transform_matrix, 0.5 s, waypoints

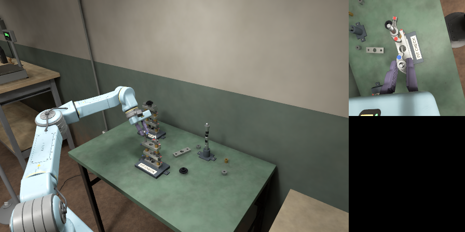R 584 138 189, -6 -56 -83, -99 11 -1, 19. Base. Camera -26 -592 767, 67 58 -47, 63 -77 -5
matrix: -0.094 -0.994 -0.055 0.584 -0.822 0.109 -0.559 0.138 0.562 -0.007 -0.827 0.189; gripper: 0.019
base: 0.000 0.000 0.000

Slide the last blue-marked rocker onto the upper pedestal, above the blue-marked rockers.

matrix: -0.094 -0.994 -0.056 0.584 -0.821 0.109 -0.560 0.138 0.563 -0.007 -0.826 0.152; gripper: 0.000
